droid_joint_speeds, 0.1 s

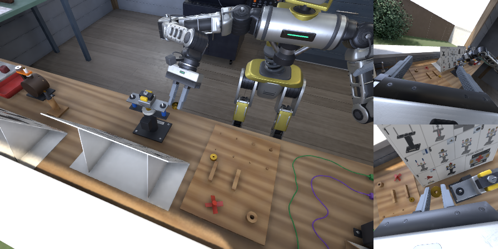R joints 67 73 -53 118 -119 85 54, 485 -359 220, 58 -15 -80, -25 -97 0, 26. L joints 27 26 19 138 -100 80 0, 404 177 364, 66 -75 -7, -74 -66 10, 110. Torso joints 398. Base. Camera 952 -175 716, -61 -19 -77, -30 95 0

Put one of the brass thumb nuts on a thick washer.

[-0.21, 0.53, 0.03, -0.02, 0.12, -0.32, -0.03, 0.85, 0.00, 0.00, 0.00, 0.00, 0.00, 0.00, 0.00, 0.00, 0.000, 0.000, 0.000, 0.00]
